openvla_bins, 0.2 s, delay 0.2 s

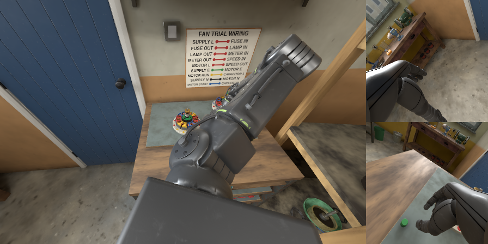R 171 28 664, 3 87 49, -99 10 -11, 13, tips 13 21 104, 13 58 105, 5 36 62, -8 34 56, -18 33 50. L -506 398 71, 0 73 68, 97 18 -19, 81, tips 13 10 103, 18 -89 104, 3 -90 105, -11 -90 102, -24 -88 86. Base. Head -75 43. Camera 1406, 0 -73 -68

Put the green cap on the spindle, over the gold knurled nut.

128 129 129 128 128 128 46 128 128 128 128 128 128 128 128 128 128 128 128 128 128 128 128 128 128 128 128 128 255 128 128 128 128 128 128 128 128 128 128 128 128 128 128 128 128 128 128 128 128
